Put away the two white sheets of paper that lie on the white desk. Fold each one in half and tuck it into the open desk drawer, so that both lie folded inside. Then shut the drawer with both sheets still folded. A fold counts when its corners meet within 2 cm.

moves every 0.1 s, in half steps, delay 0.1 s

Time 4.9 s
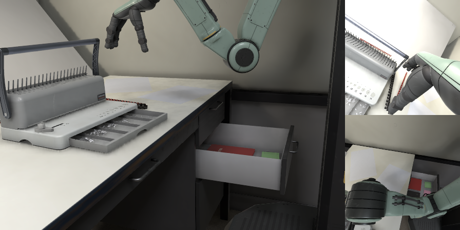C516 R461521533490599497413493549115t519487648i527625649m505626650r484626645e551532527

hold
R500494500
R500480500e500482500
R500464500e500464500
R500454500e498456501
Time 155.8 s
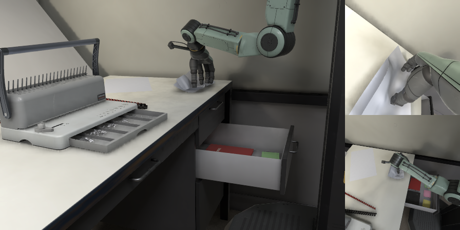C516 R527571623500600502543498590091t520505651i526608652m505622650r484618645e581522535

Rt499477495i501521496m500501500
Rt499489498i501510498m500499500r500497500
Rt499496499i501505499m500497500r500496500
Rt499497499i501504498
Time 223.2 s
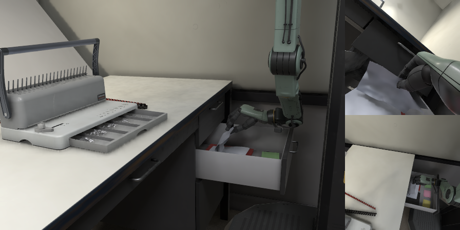C516 R559618603434569529436428527000t520547650i528564651m505561651r484559646e590537533

hold
hold
R491510505
R482520508
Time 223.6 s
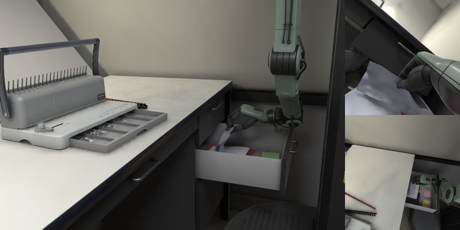C516 R558619603434569529436428527000t520547650i528564651m505561651r484559646e590537534

R485522507499500498500
R494522502
R507520496499500496500
R516516492
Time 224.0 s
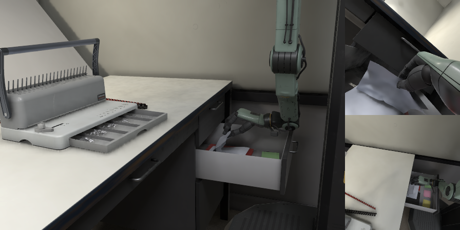C516 R557623604435570528435429528000t520547650i528564651m505561651r484559646e592536538

R520516491498500494500
R521518493498500492500
R520518491496500493500
R518518492496500493500
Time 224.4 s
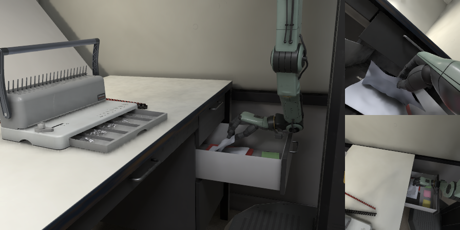C516 R561627602438573527433432529000t520547650i528564651m505561651r484559646e594536540

R515520493497500490500
R511520496497500490500
R506512498496500495500
R502504499
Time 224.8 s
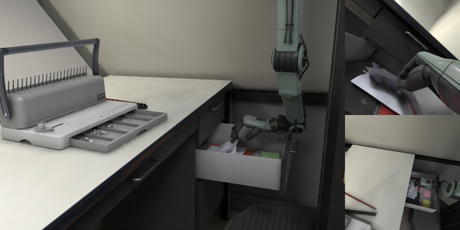C516 R564631601442577526429436531000t520547650i528564651m505561651r484559646e595536540

R500500500499500498500
hold
hold
R505506496499500496500
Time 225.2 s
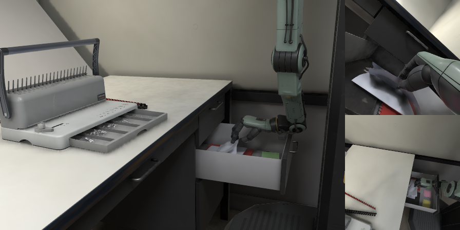C516 R564631601442578525429437531000t520547650i528564651m505561651r484559646e594536540

R513514494497500490500
R515516493494500489500
R515516495494500487500
R513516496493500485500t500508497i499496499m500499498r500503500
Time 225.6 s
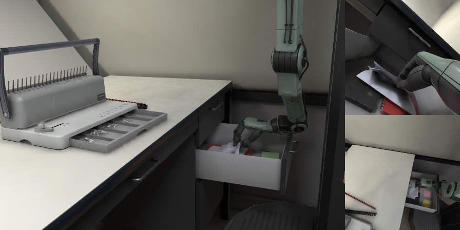C516 R567635599448583522424444533000t520547650i528564651m505561651r484559646e593536538

R510516497493500485500t500507498
R503516497494500483500t500500499i500501499m500504499r500507500
R500516500494500481500t500503499i500499499m500500499r500503500
R496514501491500480500t500500498i500502498m500504499r500505500
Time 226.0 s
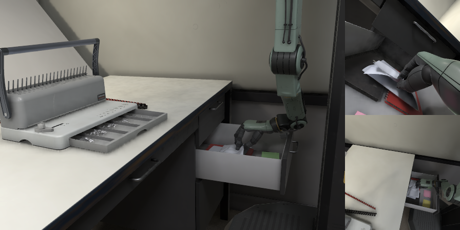C516 R569639599459590518418456535000t519546650i527565651m505564650r484564645e590537534

R492512502491500480500t500502499i500500499m500501500r500501500
R489508506494500481500t500499498i500503499m500505500r500504500
R489506506494502483500t500495499i500507499m500509500r500506500
R494502502496502489500t500490499i500511499m500513500r500509500
